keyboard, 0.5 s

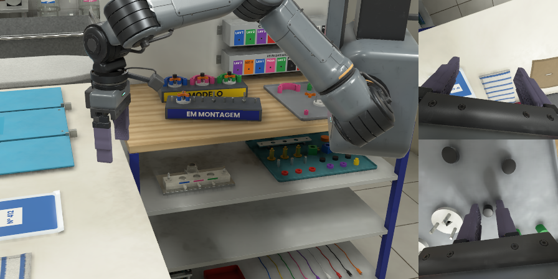R 627 752 2061, 0 100 0, 100 0 -3, 28. L -180 464 972, 0 100 0, -17 0 -99, 94. Base. Camera 770, 1 42 91, 100 -2 0

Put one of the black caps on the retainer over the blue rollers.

R> x28
